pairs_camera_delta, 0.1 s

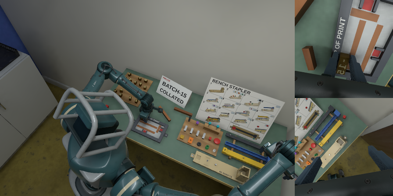R 507 262 826, 25 45 86, 48 71 -51, 110. L -3 136 1350, 0 59 81, -44 73 -53, 27. Base. Camera 1203, 1 -59 -81

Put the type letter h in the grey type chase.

R: position x=+0 y=+0 z=+0 | L: position x=-1 y=-5 z=-5 grip=+9 | base forward=+0 left=+0 turn_left=+0.0
